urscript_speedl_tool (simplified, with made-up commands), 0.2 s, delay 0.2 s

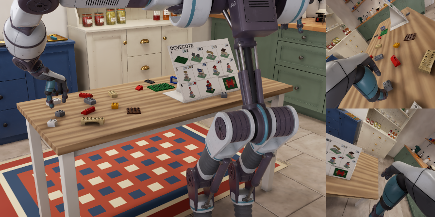R 651 243 1797, 0 100 0, -26 0 97, 119, tips 21 -14 152, 30 130 154, 6 130 155. L -469 527 1476, 1 100 2, -48 2 -88, 32, tips 21 -21 153, 22 -94 154, 8 -54 93. Base. Camera 594, 0 35 94, 100 0 0

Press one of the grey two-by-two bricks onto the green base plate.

right: speedl(in_tool([0.000, 0.000, 0.000, 0.00, 0.00, 0.00]), a=5)
right: rq_move(0)
right: set_thumb([0.000, 0.000, 0.000])
right: set_index([0.000, 0.000, 0.000])
right: set_middle([0.000, 0.000, 0.000])
left: speedl(in_tool([0.002, -0.003, 0.082, 0.00, 0.00, 0.04]), a=5)
left: rq_move(203)
left: set_thumb([0.000, -0.010, 0.000])
left: set_index([0.000, 0.005, 0.000])
left: set_middle([0.000, 0.000, 0.000])
set_base([0.000, 0.000, 0.00])
